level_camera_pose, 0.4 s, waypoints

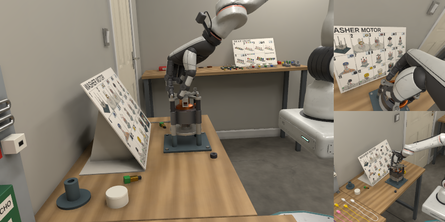R 21 170 838, -25 94 -24, -70 -1 71, 6, tips 22 47 177, 22 87 178, 9 62 105, -14 57 94, -30 56 84. Base. Camera 1165, -2 27 96, 100 6 0
R505543460475594476430499571006t500500500i500500500m500500500r500500500l500500500 B500500500

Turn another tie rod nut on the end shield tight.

R499542457475594476430500572006i500499500 B499500500
